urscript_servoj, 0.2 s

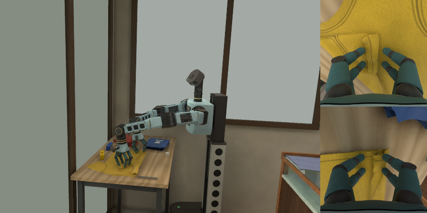R joints 79 -8 -89 49 91 -90 -115, 476 77 826, -21 3 -98, -97 14 21, 38, tips 19 -27 131, 19 27 131, -19 28 131, -19 -28 131. L joints 94 40 -114 57 -75 80 -24, 568 353 831, -11 2 -99, 78 -61 -10, 37, tips 19 27 131, 19 -26 131, -19 -26 131, -19 28 131. Torso joints 639. Base. Camera 408 1853 1450, -4 -99 -16, -100 3 4
servoj([1.3753, -0.1428, -1.5509, 0.8494, 1.5837, -1.5690, -2.0099]) # right
rq_move(169) # right
set_thumb([0.019, -0.027, 0.131]) # right
set_index([0.019, 0.027, 0.131]) # right
set_middle([-0.019, 0.028, 0.131]) # right
set_ring([-0.019, -0.028, 0.131]) # right
servoj([1.6357, 0.6950, -1.9907, 0.9879, -1.3079, 1.3935, -0.4182]) # left
rq_move(170) # left
set_thumb([0.019, 0.027, 0.131]) # left
set_index([0.019, -0.026, 0.131]) # left
set_middle([-0.019, -0.026, 0.131]) # left
set_ring([-0.019, 0.028, 0.131]) # left
set_torso([0.639])
set_base([0.000, 0.000, 0.0000])

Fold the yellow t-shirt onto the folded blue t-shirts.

servoj([1.3809, -0.1324, -1.5565, 0.8697, 1.5644, -1.5488, -2.0007]) # right
rq_move(188) # right
set_thumb([0.019, -0.023, 0.130]) # right
set_index([0.019, 0.019, 0.130]) # right
set_middle([-0.019, 0.020, 0.130]) # right
set_ring([-0.019, -0.020, 0.130]) # right
servoj([1.6326, 0.6887, -1.9847, 0.9834, -1.3077, 1.3778, -0.4152]) # left
rq_move(171) # left
set_index([0.019, -0.027, 0.131]) # left
set_ring([-0.019, 0.026, 0.131]) # left
